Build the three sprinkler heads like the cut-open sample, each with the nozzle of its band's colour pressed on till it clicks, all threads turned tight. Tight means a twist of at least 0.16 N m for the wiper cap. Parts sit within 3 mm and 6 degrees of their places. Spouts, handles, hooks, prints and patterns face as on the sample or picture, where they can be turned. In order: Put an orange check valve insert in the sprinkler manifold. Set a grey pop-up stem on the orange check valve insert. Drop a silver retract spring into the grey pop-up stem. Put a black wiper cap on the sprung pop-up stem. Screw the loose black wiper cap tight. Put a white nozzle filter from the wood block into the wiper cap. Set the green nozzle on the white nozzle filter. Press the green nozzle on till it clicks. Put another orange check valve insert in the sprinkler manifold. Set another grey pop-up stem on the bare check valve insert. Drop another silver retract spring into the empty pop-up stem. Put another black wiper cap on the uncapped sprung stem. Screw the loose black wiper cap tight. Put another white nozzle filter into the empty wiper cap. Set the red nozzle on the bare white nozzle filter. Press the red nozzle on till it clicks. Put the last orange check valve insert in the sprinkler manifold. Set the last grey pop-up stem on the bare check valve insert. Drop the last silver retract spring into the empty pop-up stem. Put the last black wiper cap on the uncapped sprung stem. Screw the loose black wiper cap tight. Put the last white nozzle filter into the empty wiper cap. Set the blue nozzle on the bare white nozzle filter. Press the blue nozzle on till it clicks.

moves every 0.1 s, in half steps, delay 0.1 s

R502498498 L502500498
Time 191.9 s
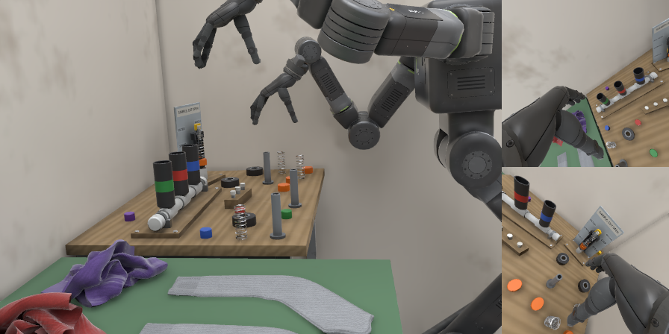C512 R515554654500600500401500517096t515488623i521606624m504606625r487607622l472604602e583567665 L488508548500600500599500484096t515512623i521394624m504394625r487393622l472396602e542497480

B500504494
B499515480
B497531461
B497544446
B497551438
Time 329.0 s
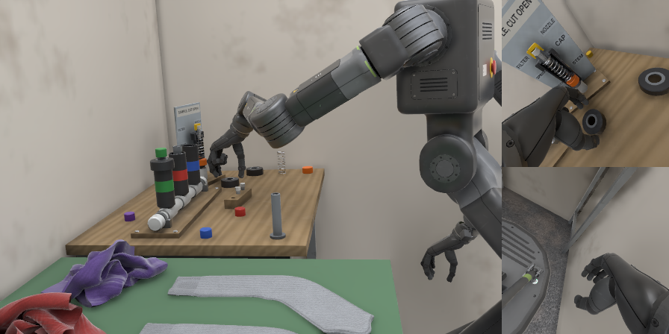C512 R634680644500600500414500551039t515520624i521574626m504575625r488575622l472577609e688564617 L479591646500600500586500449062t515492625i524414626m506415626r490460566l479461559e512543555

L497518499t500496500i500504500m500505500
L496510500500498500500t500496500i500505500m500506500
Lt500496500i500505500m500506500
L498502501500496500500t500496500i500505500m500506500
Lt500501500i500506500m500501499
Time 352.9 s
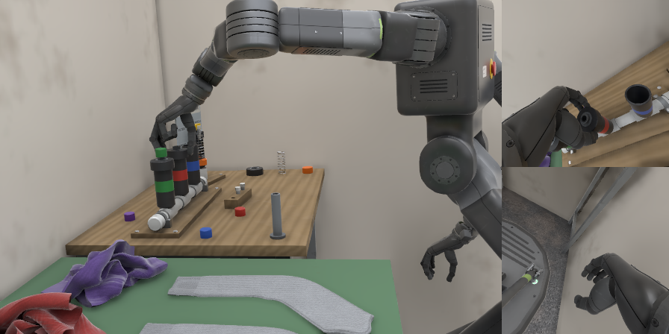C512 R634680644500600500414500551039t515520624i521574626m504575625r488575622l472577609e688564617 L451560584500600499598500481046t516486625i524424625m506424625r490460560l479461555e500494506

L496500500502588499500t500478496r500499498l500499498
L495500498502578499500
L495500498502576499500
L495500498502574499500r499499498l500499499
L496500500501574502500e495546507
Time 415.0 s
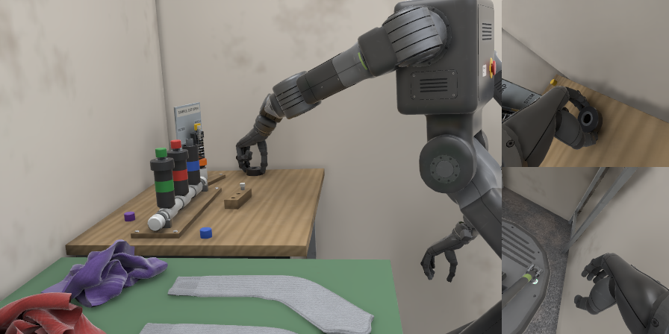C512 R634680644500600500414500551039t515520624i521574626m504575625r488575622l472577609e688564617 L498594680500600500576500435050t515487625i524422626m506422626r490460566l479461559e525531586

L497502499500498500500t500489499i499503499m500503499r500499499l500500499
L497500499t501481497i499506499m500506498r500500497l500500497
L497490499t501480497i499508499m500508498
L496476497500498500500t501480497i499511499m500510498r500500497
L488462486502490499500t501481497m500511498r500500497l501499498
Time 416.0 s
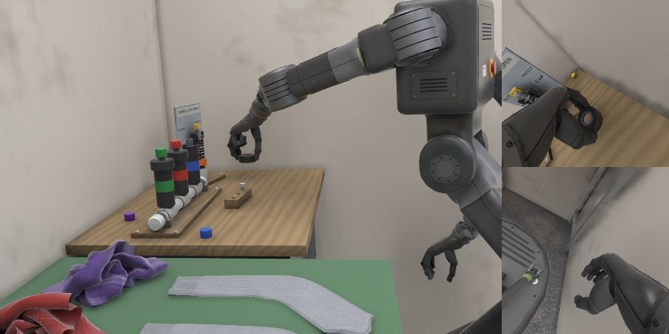C512 R634680644500600500414500551039t515520624i521574626m504575625r488575622l472577609e688564617 L492581670499600501588501453047t515485624i524423626m507423626r491460559l479460553e517526579

L448440419499462498500r499499498l500499498
L448440419499462498500
L447442417499460498500
L448444419497462499500r500498499l500499499e473470458
L447448417497462499500e475470461
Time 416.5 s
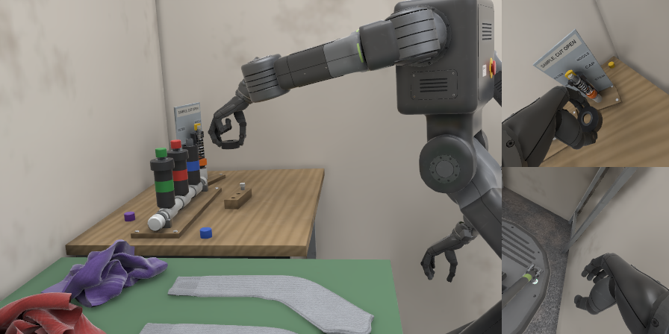C512 R634680644500600500414500551039t515520624i521574626m504575625r488575622l472577609e688564617 L480566650500600501599500483047t515485624i524423626m506423625r490459557l479459551e507519566

L447448417499462498500e477470456
L446450415500460500500
L446452415500462500500
L445456414499462498500
L443460413499462498500
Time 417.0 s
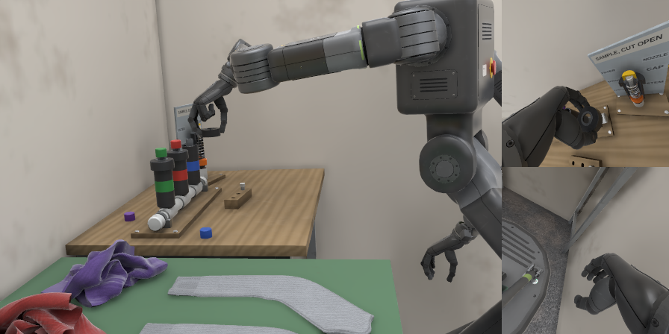C512 R634680644500600500414500551039t515520624i521574626m504575625r488575622l472577609e688564617 L468554629500600501599500516047t515485624i524423626m506423625r490457556l478458551e501513555

L447470417497464499500e488480461
L451484424498468501500e490486464
L462502441500474500500e493496474
L473516462500482500500
L486518482499490498500
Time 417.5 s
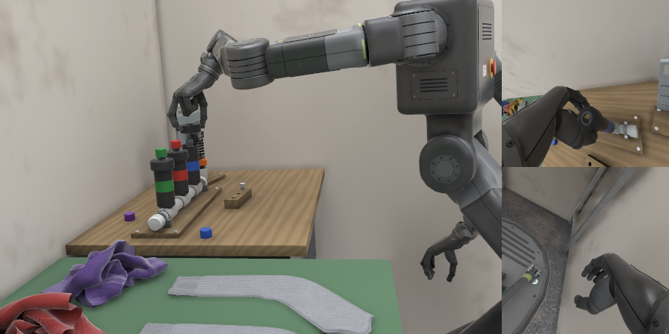C512 R634680644500600500414500551039t515520624i521574626m504575625r488575622l472577609e688564617 L457549612500600501591500541047t515485624i524423626m506423625r490457556l478458551e498510546

hold
hold
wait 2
L497506499
L497512499
L497518499
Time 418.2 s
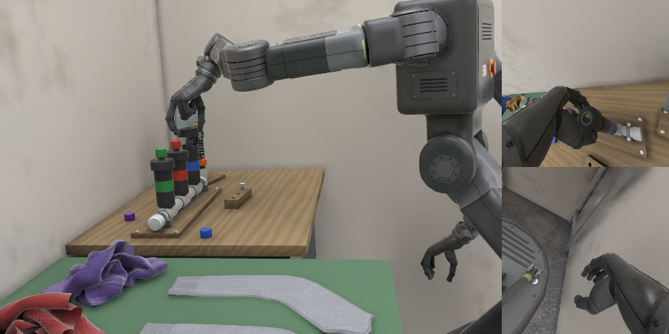C512 R634680644500600500414500551039t515520624i521574626m504575625r488575622l472577609e688564617 L456551610500600500590500544047t515485624i524423626m506423625r490457556l478458551e498511545

L497522499
L497524499
L497526499
L496526500
L497524499
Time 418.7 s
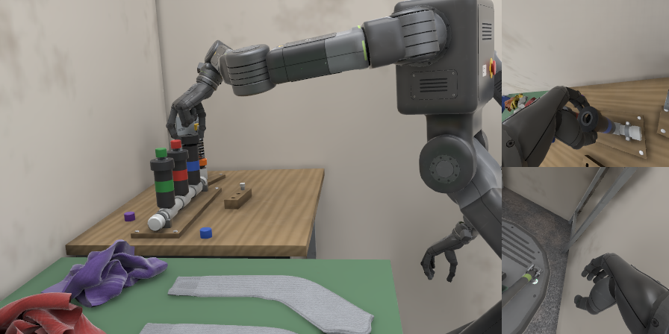C512 R634680644500600500414500551039t515520624i521574626m504575625r488575622l472577609e688564617 L456556610500600500590500544047t515485624i524423626m506423625r490457556l478458551e498514545

L497514499
hold
hold
L496504500500514500500t500479496i499511498
L496504500500536500500t500478496
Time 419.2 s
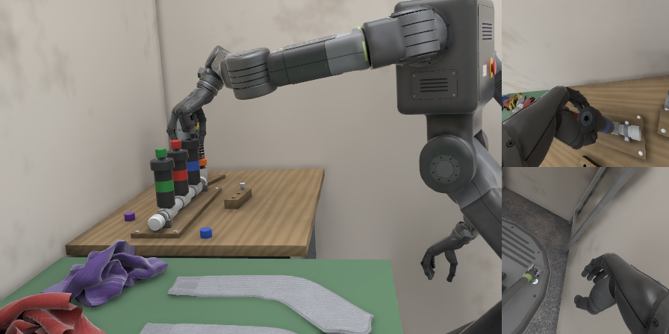C512 R634680644500600500414500551039t515520624i521574626m504575625r488575622l472577609e688564617 L456558610500600500590500544047t515485624i524423626m506424625r490457556l478458551e499515545

L496504500502570499500t500477496e491494432
L496504500502600499500m501510497
L496504500502616499500
L496504500500620500500
L496504502500616500500e505492427
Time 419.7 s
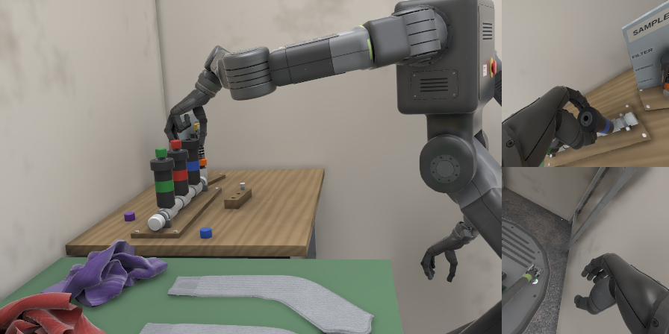C512 R634680644500600500414500551039t515520624i521574626m504575625r488575622l472577609e688564617 L456559610501600500599499485046t514485624i524424625m507424625r490457556l478458551e497515529

L496504502501608502500t502477496e503484446
L496502502503602501500
L496502502502596499500
L496502502502596499500
L496502502502594499500
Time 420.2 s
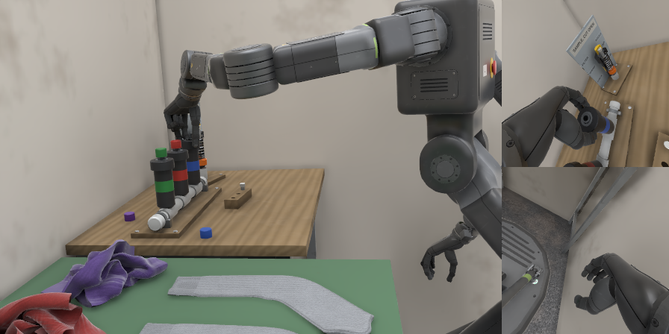C512 R634680644500600500414500551039t515520624i521574626m504575625r488575622l472577609e688564617 L456559611500600499550499414047t514485624i524424625m507424625r490457556l478458551e498513519

L496502502503596501500
L496502502503596501500
L496502502501596502500
L497502504500592500500t502476495m499510498
L499502503500564500500
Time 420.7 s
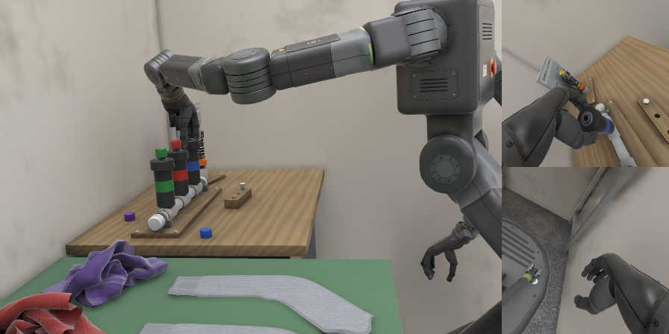C512 R634680644500600500414500551039t515520624i521574626m504575625r488575622l472577609e688564617 L456559611500600500474500403047t515485624i524424625m507424625r490457556l478458551e498516533

L499502503500530500500
hold
hold
hold
L496502502500498500500t500487498i500506499m500505499
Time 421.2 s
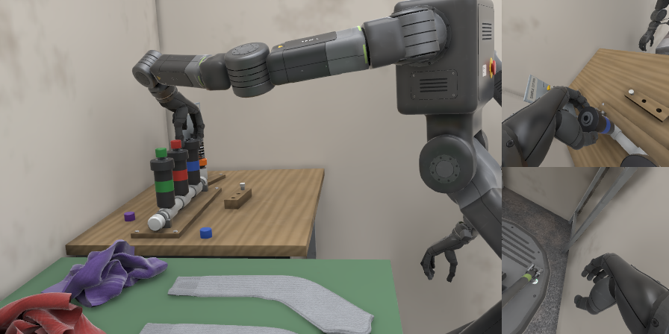C512 R634680644500600500414500551039t515520624i521574626m504575625r488575622l472577609e688564617 L456559611500600501448501415046t516486624i524424625m506425625r490457556l478458551e498513544

L496502502500496500500t500499500i500501500m500501500
L496502502500494500500t500501500i500499500m500499500
L496502500499490498500t500501500i500498500m500498500
L497502499500480500500i500497500m500497500e495502460
L496502497498464501500t500501500i500497500m500497500
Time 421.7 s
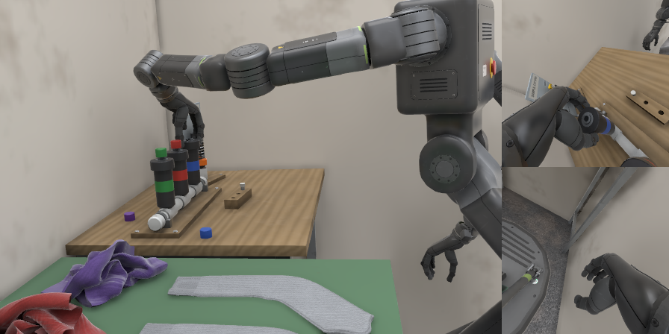C512 R634680644500600500414500551039t515520624i521574626m504575625r488575622l472577609e688564617 L456559611501600500452501412051t515489624i524423625m506423625r490457556l478458551e498514543

L498502496498436501500t500503500i500495500m500494500r500502502l500501501
L496502497500410500500t500502500r500502506l501502505
L496500497502400499500t500499500r500500505l500502504
L497500499502404499500r500501503l501502504
L498500501502408499500r500500502l500501504
